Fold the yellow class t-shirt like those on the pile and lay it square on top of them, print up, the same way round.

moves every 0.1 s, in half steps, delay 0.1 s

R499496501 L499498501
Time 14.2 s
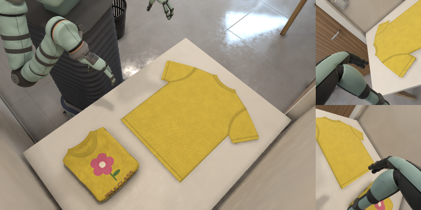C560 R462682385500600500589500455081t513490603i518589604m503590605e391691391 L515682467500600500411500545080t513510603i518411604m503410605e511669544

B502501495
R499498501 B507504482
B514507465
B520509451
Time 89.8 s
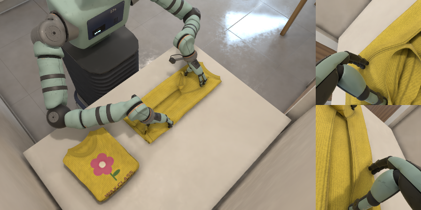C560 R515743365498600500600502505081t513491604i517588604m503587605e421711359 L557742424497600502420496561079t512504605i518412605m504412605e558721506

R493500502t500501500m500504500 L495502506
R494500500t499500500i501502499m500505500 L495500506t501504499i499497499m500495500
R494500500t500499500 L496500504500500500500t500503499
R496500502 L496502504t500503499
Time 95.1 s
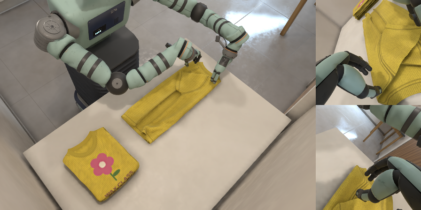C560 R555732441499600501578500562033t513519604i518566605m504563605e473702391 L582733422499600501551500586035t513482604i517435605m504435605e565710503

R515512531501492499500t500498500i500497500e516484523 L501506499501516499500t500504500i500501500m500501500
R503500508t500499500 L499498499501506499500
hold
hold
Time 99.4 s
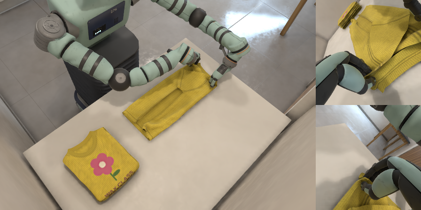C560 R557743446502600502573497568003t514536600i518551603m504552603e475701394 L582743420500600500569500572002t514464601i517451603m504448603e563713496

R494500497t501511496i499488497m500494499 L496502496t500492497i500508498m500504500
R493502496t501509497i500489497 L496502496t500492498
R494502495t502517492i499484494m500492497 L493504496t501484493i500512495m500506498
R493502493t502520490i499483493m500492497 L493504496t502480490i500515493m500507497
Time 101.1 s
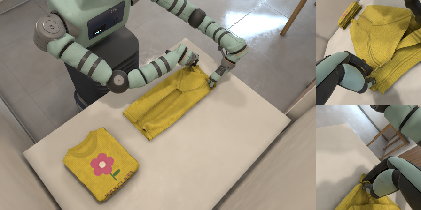C560 R555743444502600502573497568000t509536602i515546604m503549605e474702392 L580742418500600500569500572000t513465602i520454604m503453603e562713494

R494492497 L496496499t504476488
R490478493 L491482495m501508497
R485468489 L485470489i500517492
R481462485 L483464486t505476487
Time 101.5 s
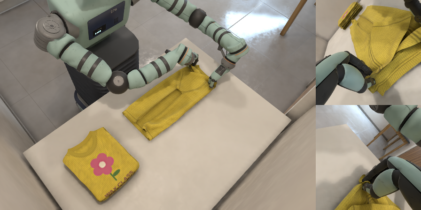C560 R554741444502600502573498568000t509536602i516546604m503549605e474701391 L579741418500600500569500572000t511465602i517454604m503453604e563712494

R478462485501500499500 L478462485t505475487i500518491m500509496
R477464484 L477462484
R475466480501500499500 L477464481500498500500
R474466478503500497500 L475466480
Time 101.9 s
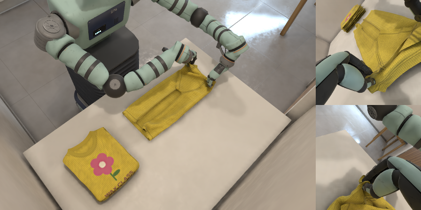C560 R550733440503600502573497568000t509536602i516546604m503549605e471699385 L575734414500600500569500572000t511464603i517454605m503454604e564709493

R471466478 L472468477m501509496
R469468477501500499500 L469468474501500499500
R469472474501500499500 L467470474
R465472473503500497500 L467470474500498500500
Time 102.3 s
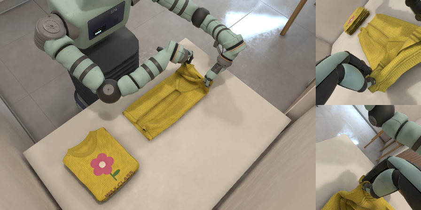C560 R545727435505600504573494568000t509536602i516546604m503549605e467697378 L570727409501600501569499573000t511464603i518454605m503454605e565706489

R464472472 L466474471500498500500i499519491
R465476470501500499500 L464474469
R464478469504500498500 L462476470501498499500t505475486
R461480469 L462480470t505474486
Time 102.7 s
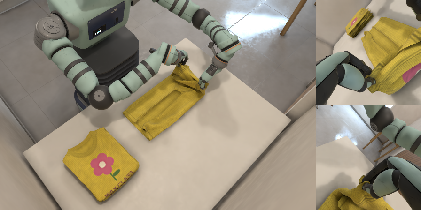C560 R538721429507600505573492568000t509536602i516546604m503549605e460695370 L563722403501600501568498573000t511465603i517454605m503454605e565703483

R461482469503500497500 L461482466m501509495e486496462
R461484469 L461484466500498500500e484498461
R459486467503498497500 L459486467e486496462
R458490466 L459488467501498499500e485496464
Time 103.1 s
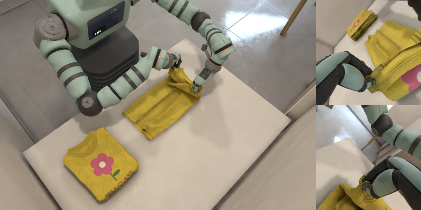C560 R530718422509599507573489567000t509536602i516546604m503549605e451695363 L555718396502600502567497574000t511465603i517454605m503454605e563702476

R459490465503500497500 L459490467
R461494466503500497500 L458494466
R459496467503500497500 L459496467500498500500
R459498467504500498500 L462498467
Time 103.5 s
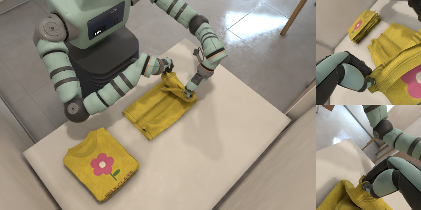C560 R521716414511599509572485567000t509536602i516546604m503549605e440696358 L546717388502600503566496575000t511465603i517454605m503454605e559700469

R462502467504500498500 L462502467500498497500
R462506467503500497500 L461504469500498497500
R462506470504500496500 L461506469
R464508472 L462508470501498499500
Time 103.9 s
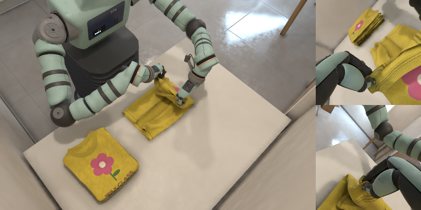C560 R513717407514598512572482567000t509536602i516546604m503549605e428698354 L538718380503600504565495576000t511465603i517454605m503454605e555700462

R465512470503500497500 L465510473
R466514471504500496500 L467512474500498500500
R474510481 L475512480
R488504492 L488504492
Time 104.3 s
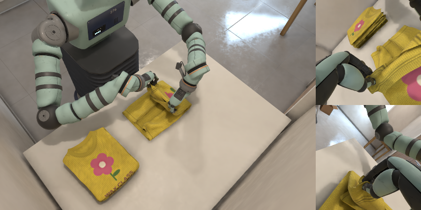C560 R505720400517597515571477566000t509536602i516547604m503549605e416701354 L530721374504600506564493577000t511465603i517454605m503454605e550700456

hold
hold
hold
hold
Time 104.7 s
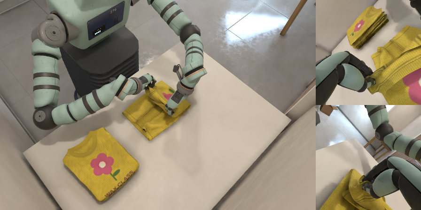C560 R504721399517597515571477566000t509536602i516547604m503549605e414701354 L529722372504600505564494577000t511465603i517454605m503454605e549700455

hold
R499498504 L499496504
R500498506
hold
L500496503501500499500
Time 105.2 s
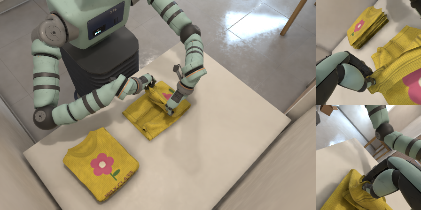C560 R504721399517597515571477566000t509536602i516547604m503549605e414701354 L528722373504600505564494577000t511465603i517454605m503454605e549700455

hold
hold
hold
R487504491503500497500e483516506 L487504491500498500500
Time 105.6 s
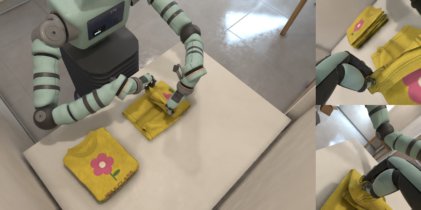C560 R504721399517597515571477566000t509536602i516547604m503549605e414701354 L529721373504600506564493577000t511465603i517454605m503454605e549700455

R477512478504500496500 L475510480500496497500
R471518476504500496500 L471514478
R472522477504500496500 L472520480501498499500
R477524481504500496500 L477524481
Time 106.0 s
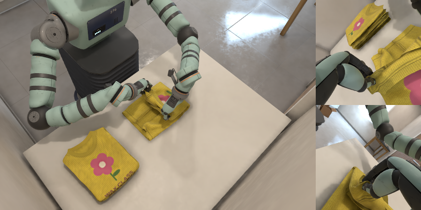C560 R499725394520596518571473566000t509536602i516547604m503549605e408705355 L524725368505600507562491578000t511465603i517454605m503454605e546700452

R480526484504500496500 L480524484501498499500
R480526487503500497500 L481524488
R481526488503500497500 L484526488499498499500
R485528489504500496500 L485528489500496497500
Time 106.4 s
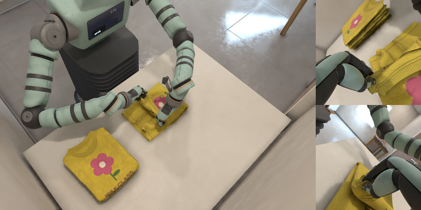C560 R495731390523595521570469565000t509536602i516547604m503549605e400709358 L519731364506599508561490579000t511465603i517454605m503454605e541701448

R488526492504500496500 L487526493
R493514496 L493514496
R497504500
hold
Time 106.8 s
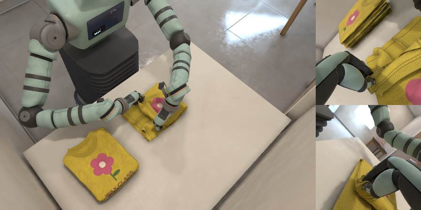C560 R492736388525594523569466564000t509536602i516547604m503549605e395712360 L517736362507599509560489579000t511465603i517454605m504454605e538703447

hold
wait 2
R500498503499500501500 L499496504499500501500
R500498503496500504500t506517492i501487494m501492496 Lt504480490i500514493m500507496
R500496503495500506500t505503499i502497499m501498499 L499498501499500501500t503494498i500504498m500500499
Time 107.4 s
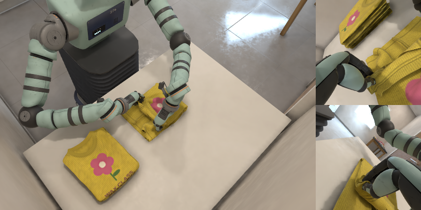C560 R492736388524594523569467564000t509536602i516547604m503549605e395712360 L517736362506599508560490580000t511465603i517454605m503454605e538703447

R499496501495500506500t504493502i502504500m501502500 L499498501497500503500t501504501i500497500m500497500
R497498500496498504500t503488503i501508501m501506501 L497498500t501510502i498492501m500493501
R497498500496498504500t503490503i501506501m500504501 L497498500499500501500t501508502i499495501m500496501
R497498500495500506500t501490501i500507501m500506500 L497498500499500501500t501511501i499492501m500493501
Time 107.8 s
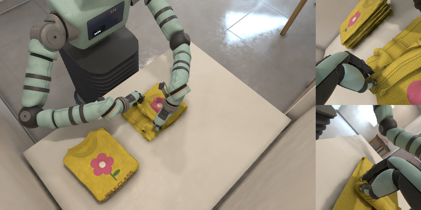C560 R492736388520596519570472566011t512528604i518552605m504552605e397710359 L517736362505600507560491580007t513470604i518450605m503450605e538704447

R497498500495500506500t500496500i500503500m500503500 L497498500497500503500t500506500i500496500m500496500
R494498497493500504500 L493498499496498502500t500503500
R491498495492500506500 L490498496496498502500
R488498492492500509500 L488498492494498503500
